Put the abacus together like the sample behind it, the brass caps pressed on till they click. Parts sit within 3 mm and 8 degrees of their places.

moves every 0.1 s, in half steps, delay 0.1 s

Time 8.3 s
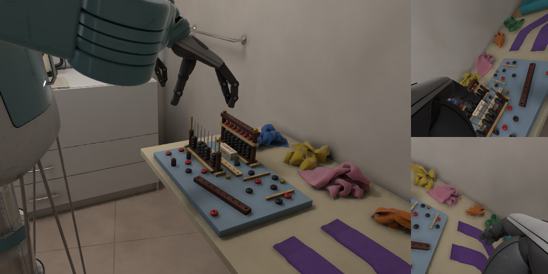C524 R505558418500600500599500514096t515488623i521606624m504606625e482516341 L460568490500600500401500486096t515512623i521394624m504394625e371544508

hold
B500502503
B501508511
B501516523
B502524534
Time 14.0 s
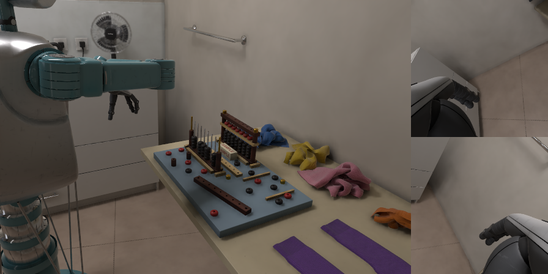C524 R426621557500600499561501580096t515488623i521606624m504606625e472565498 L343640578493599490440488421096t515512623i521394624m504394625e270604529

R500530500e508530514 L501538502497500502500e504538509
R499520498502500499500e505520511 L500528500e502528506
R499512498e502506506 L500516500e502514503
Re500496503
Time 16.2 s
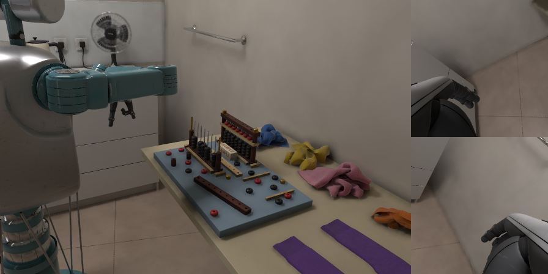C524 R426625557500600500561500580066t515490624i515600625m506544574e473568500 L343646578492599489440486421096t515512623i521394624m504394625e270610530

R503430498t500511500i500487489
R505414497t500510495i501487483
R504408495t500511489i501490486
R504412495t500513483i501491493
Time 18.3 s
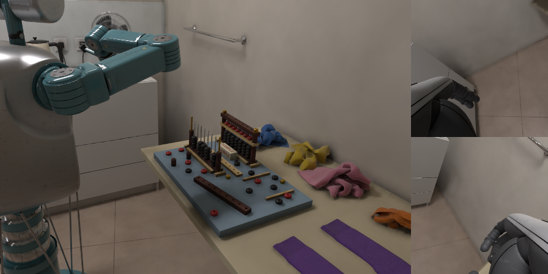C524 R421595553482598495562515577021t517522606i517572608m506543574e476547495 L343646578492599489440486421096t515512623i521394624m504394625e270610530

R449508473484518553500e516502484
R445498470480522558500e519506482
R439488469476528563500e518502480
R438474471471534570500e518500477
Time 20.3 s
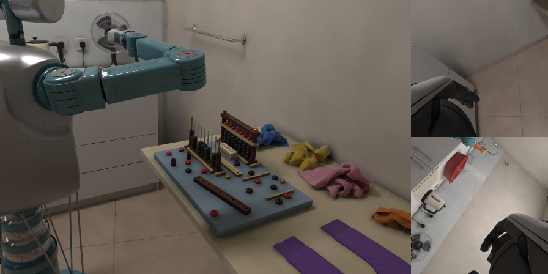C524 R433548572515509598405474517021t517522606i517572608m506543574e495553466 L343646578492599489440486421096t515512623i521394624m504394625e270610530

R603554479453564590500e507508475
R592564464455564586500e507510475
R584568453459564578500e505508477
R573570441462564571500e504504478
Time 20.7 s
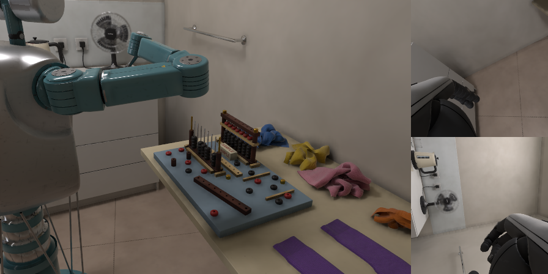C524 R458563566532564569465440572021t517522606i517572608m506543574e498556459 L343646578492599489440486421096t515512623i521394624m504394625e270610530

R561568435465564564500
R551564427469562556500
R545558424470560548500
R536552423472556540500
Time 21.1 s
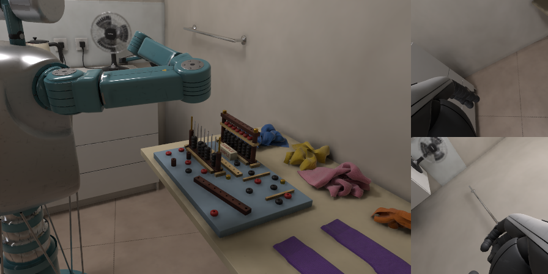C524 R469576553522589541520455587021t517522606i517572608m506543574e499557455 L343646578492599489440486421096t515512623i521394624m504394625e270610530

R528544426474552533500
R522538428477548526500
R519532433478544521500
R515524438482538515500
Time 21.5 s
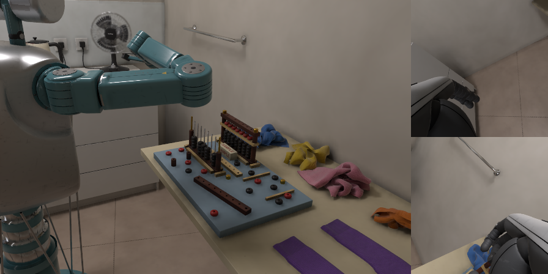C524 R475587536509598517561481577021t517522606i517572608m506543574e499558451 L343646578492599489440486421096t515512623i521394624m504394625e270610530

R512518448484532512500
R509514457487526509500
R507510465489520505500
R504506475492514503500
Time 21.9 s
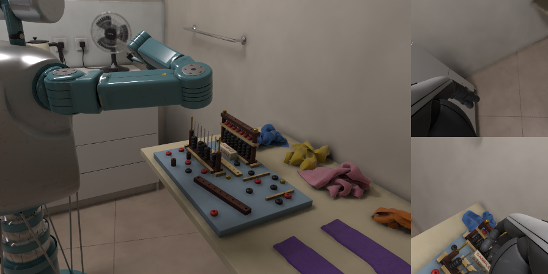C524 R477592522501600503580497559021t517522606i517572608m506543574e500558448 L343646578492599489440486421096t515512623i521394624m504394625e270610530

R501504484494510502500e501504502
Re501506504
R500500500
hold
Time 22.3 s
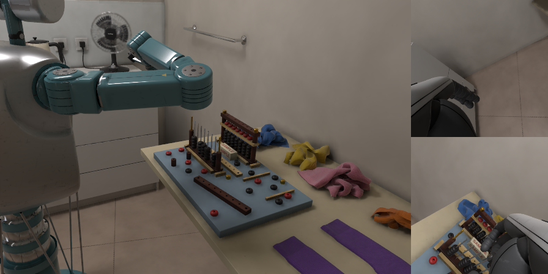C524 R478592519500600500584500554021t517522606i517572608m506543574e500559448 L343646578492599489440486421096t515512623i521394624m504394625e270610530

hold
R505514494
R513532484
R522556469
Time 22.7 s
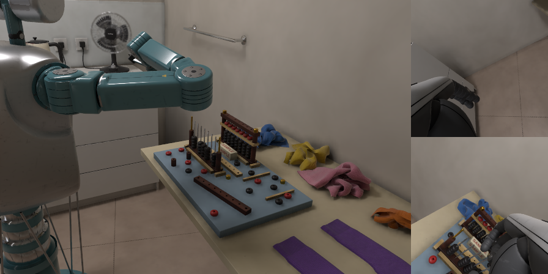C524 R478594519500600500584500554021t517522606i517572608m506543574e500559448 L343646579492599489440486421096t515512623i521394624m504394625e270610530

R529572458
R534584451
R536590450
R536592450
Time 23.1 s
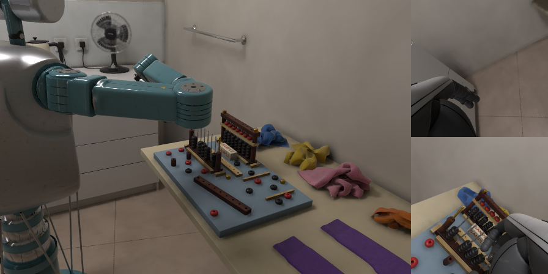C524 R485610510500600500584500555021t517522606i517572608m506543574e499566434 L343646578492599489440486421096t515512623i521394624m504394625e270610530

R535590449501498502500
R536588450
R534586451
R527578462
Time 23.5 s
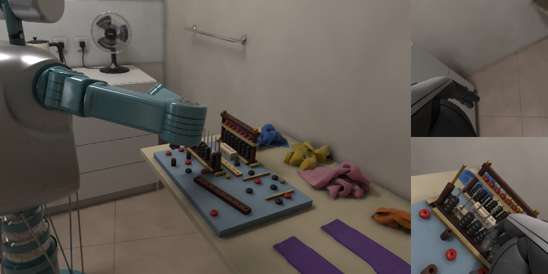C524 R493631498499600500583501555021t517522606i517572608m506543574e494571415 L343646578492599489440486421096t515512623i521394624m504394625e270610530

R520564473502500499500
R511548485
R503532493
R500516500
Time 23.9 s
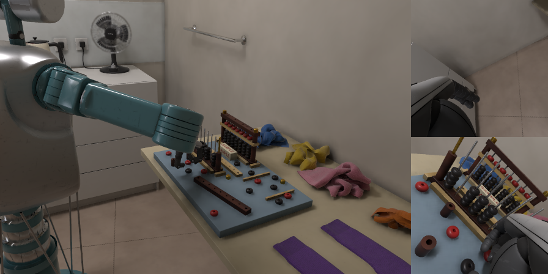C524 R496642494500600500583500555021t517522606i517572608m506543574e493572412 L343646578492599489440486421096t515512623i521394624m504394625e270610530

hold
hold
hold
R498510501
R497522500
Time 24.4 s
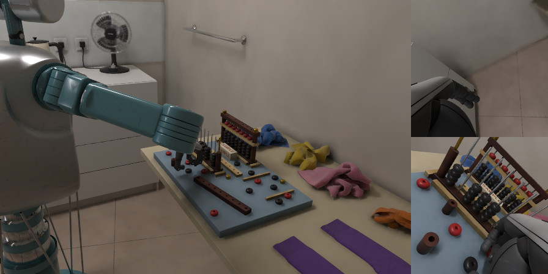C524 R496643494500600501583500555021t517522606i517572608m506543574e493572412 L343646578492599489440486421096t515512623i521394624m504394625e270610530

R499526498
R500520500
R500512500
hold
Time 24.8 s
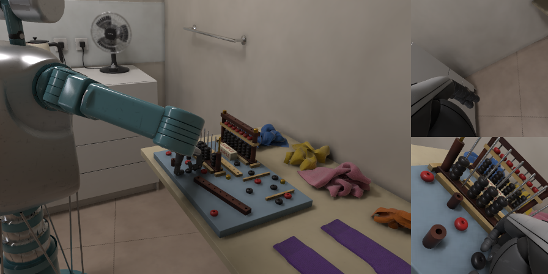C524 R496648494500600501583500555021t517522606i517572607m506543574e493574413 L343646578492599489440486421096t515512623i521394624m504394625e270610530

hold
Rt500503500i500497500
Rt501508500i501492500
R500500500t500506500i500499500
Rt500502499i500498499m500500499
Rt500502499i501497499m500500497
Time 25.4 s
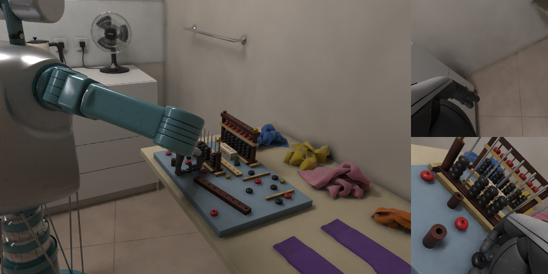C524 R496648494500600501583500555013t518527606i517567607m506543574e493574413 L343646578492599489440486421096t515512623i521394624m504394625e270610530

Rt500503499i501495499
Ri501495499m500500497
Rt500504499i500496499m500500497
R500498500i500496499m500500497
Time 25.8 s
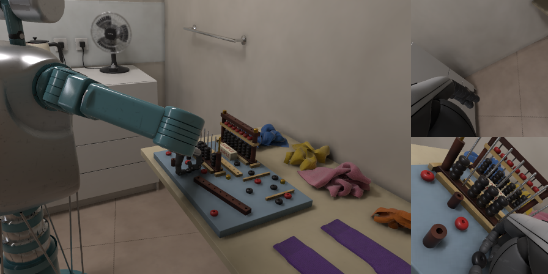C524 R496648494500600501583500555010t517529605i518565607m506543571e493574413 L343646578492599489440486421096t515512623i521394624m504394625e270610530

R500482500t500504499m500500497
R501462502t501504499i501495499m501500497
R500432507500502500500t501505499m501500497
R502410516500504500500m500500497
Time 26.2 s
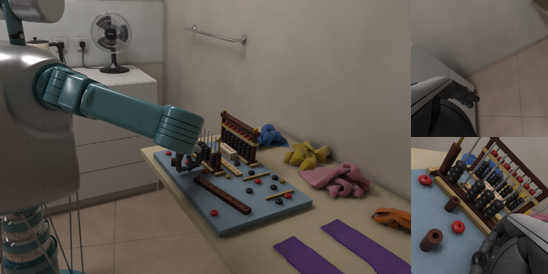C524 R496642494500600501583500555009t517530606i518564607m506543567e493572412 L343646578492599489440486421096t515512623i521394624m504394625e270610530

R505400531498504501500i501495498m500500497e512474521
R508402546498504501500
R513412567500506500500
R515428580500506500500t501506498i501494498m500501499
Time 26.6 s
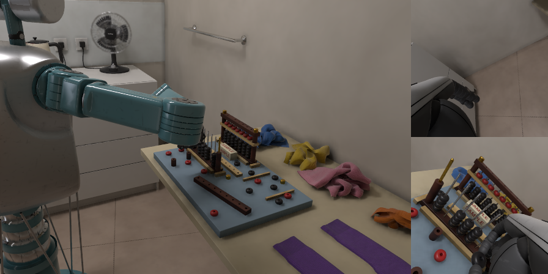C524 R497624501500600501585500553009t517530606i518564607m507543564e495568416 L343646578492599489440486421096t515512623i521394624m504394625e270610530

R517444593499504498500
R517458596499504498500
R514482586500504500500
R511504568
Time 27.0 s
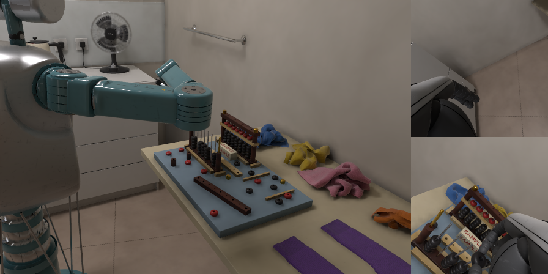C524 R500611519500600500587500550009t518530606i518564607m507544563e500567436 L343646578492599489440486421096t515512623i521394624m504394625e270610530

R509520540502502499500
R503524515
R501516502
hold
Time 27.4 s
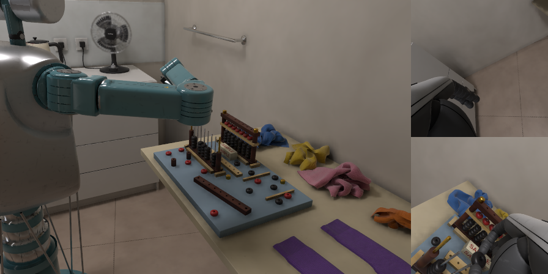C524 R502614529500600500588500548009t518530606i518564607m507544563e500569446 L343646579492599489440486421096t515512623i521394624m504394625e270610530

R500502500
hold
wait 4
R502500499
hold
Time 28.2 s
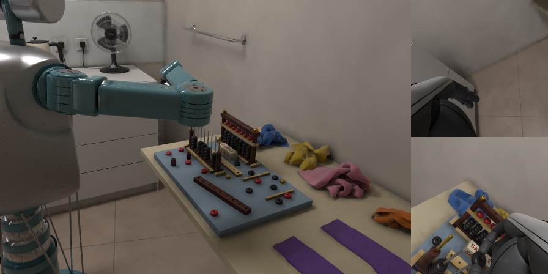C524 R502615529500600500588500548009t518530606i518564607m507544563e500570445 L343646578492599489440486421096t515512623i521394624m504394625e270610530

hold
hold
R500504500
R500512500
R500520500
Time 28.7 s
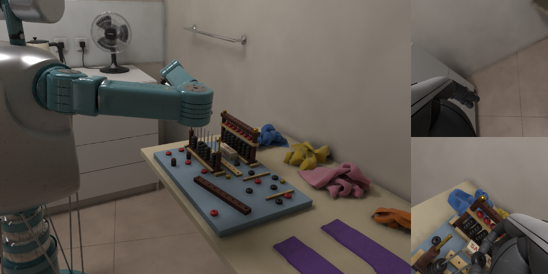C524 R502615529500600500588500548009t518530606i518564607m507544563e500570445 L343646578492599489440486421096t515512623i521394624m504394625e270610530

R500526500
R500542500
R500558500e497516500
R500562500
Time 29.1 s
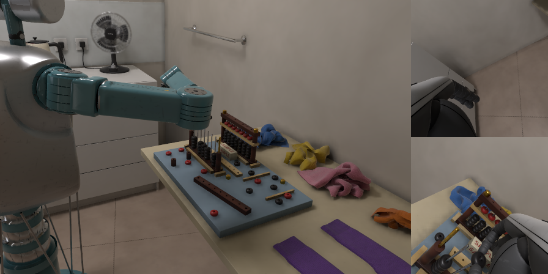C524 R502621529500600500588500548009t518530606i518564607m507544563e499572445 L343646578492599489440486421096t515512623i521394624m504394625e270610530

R500554500
R500540500
R500524500
R500512500
